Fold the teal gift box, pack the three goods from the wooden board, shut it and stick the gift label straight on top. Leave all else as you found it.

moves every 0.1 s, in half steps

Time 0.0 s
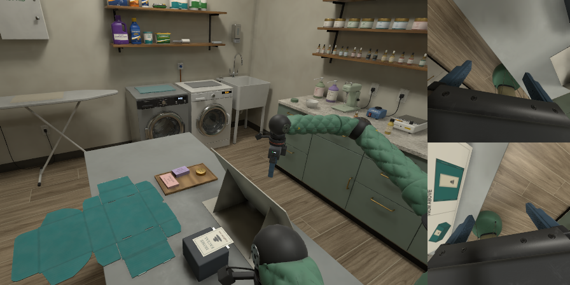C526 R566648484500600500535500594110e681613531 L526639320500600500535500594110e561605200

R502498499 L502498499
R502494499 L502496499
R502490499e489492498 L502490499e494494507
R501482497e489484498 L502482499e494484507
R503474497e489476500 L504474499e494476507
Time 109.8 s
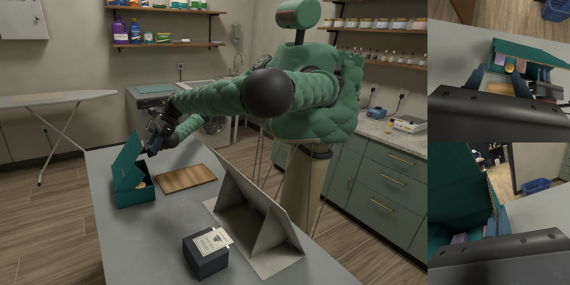C526 R395649510410524463463504593002e480645651 L433616473450584477458500591056e530533387

L450448532515500466504
L439464530516500468500e445488547
L436482529516500468500
L434516528513500472500
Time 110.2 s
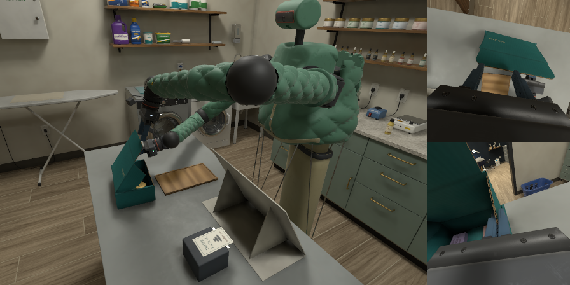C526 R395649510410524463463504593002e480645651 L421609480471595487458500591060e521529396

L442546527511500479500
L477550524
L517538517501500502500
L537536513494500513500e496514501
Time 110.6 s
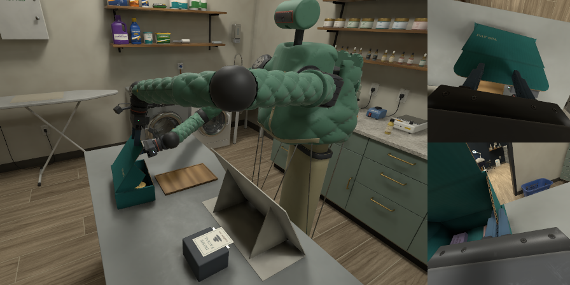C526 R394649510410523463463504593002e480645651 L415618484481598491458500591060e513536402

L537544513490500519500e496512501
L524550512489500521500
L512558508489500521500
L500556500491500521500
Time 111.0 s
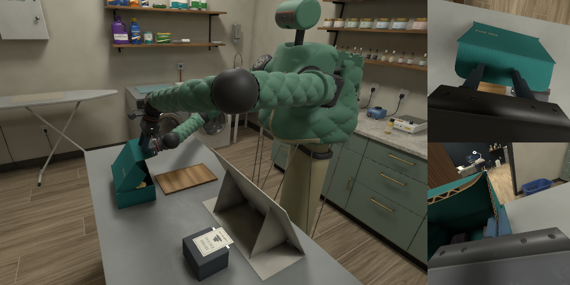C526 R395649510410523463463504593002e481646651 L419628487467593484458500591060e513538401

L492550495490502519500
L488538492491500516500e484526513
L488528492493500516500e485520512
L491518493496500512500
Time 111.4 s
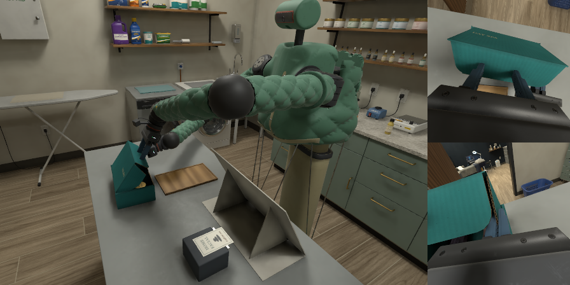C526 R394649510410523463463504593002e481646651 L417635485455587479458501591060e512541402

L492514495497500508500
L494508496500500504500
hold
hold
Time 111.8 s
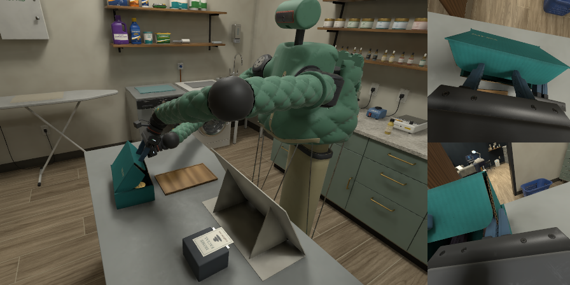C526 R394649510410524464463504593002e480645651 L416637485452585478458500591060e511543402

hold
R507504502498500505500 L514502503498500505500
R510510503494500511500 L530500510497500508500
R510516505490500519500 L538498515496500506500
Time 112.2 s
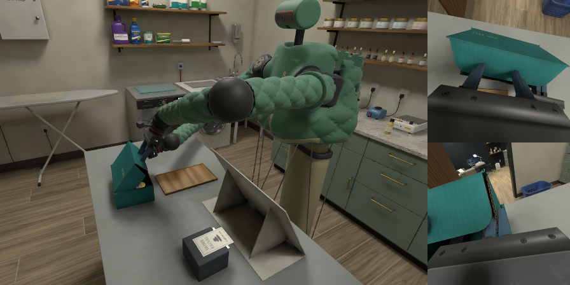C526 R394650510409520464464504593002e483648651 L417637486450583477458500591060e512543402

R510516505490500519500 L538494515e494502507
R510514503490500519500 L531496514e494500507
R508514503491500516524 L526496511
hold
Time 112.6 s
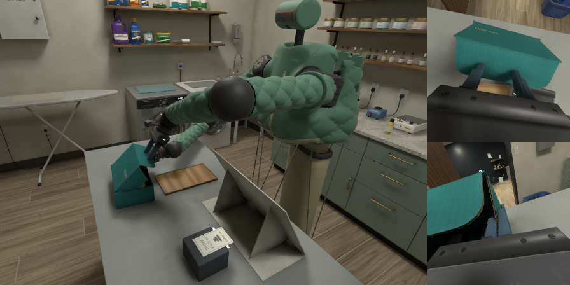C526 R396654511407504463463505593002e489654650 L424637489448582476458500591060e512543402

hold
L503498501
R510500503500498500500
R536498516501498502500e509498518
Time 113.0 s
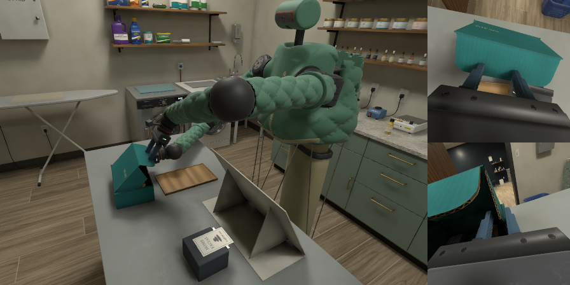C526 R397655511407503462463505593026e490655651 L425637489448582476458500591060e512543402

R564494531503496501506e518496540
R568488542506494498500e513486557
R554480546509492490504
R528472545512488482500
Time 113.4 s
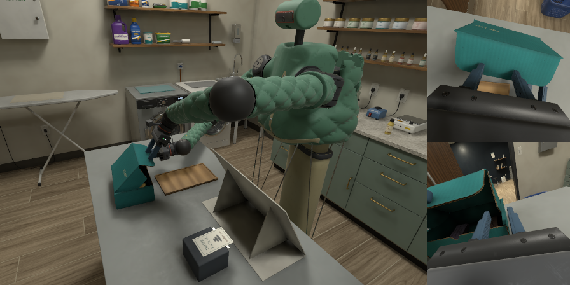C526 R409653518409507459459503591036e493652662 L425637489448582476458500591060e512543402

R508468542514484475504
R494464541514482471500
R492462542514480469505e445394564
R494460541516480468500e446386560
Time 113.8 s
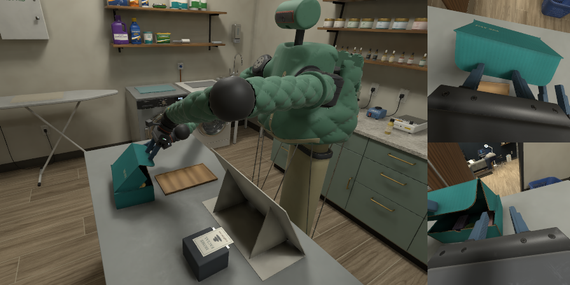C526 R409647527418527450449503586045e486635676 L425637489449582476458501591060e512543402

R493458543516482468504e450384554
R491462538515482466500
R486466531516482468508
R478470515516480468500
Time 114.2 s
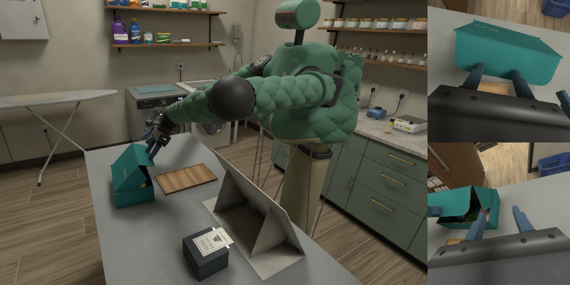C526 R407640535433549445440507579057e478613687 L425637489449582476458501591060e512543402

R468476500516480468508
R457478482516482468500
R452484471516482468508
R450486464516482468500
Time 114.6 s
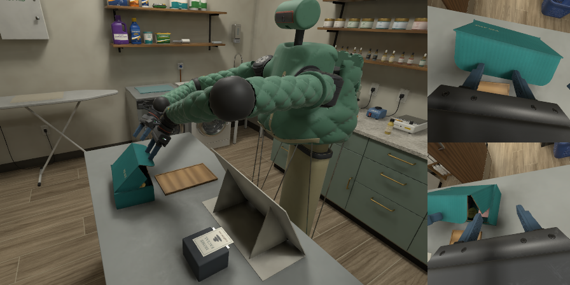C526 R400637534451566443433513573073e467598683 L425637489449582476458501591060e512543401

R450486466516482468508
R450484466516482468500
R453484467516482468508e446470409
R460488464516482468500
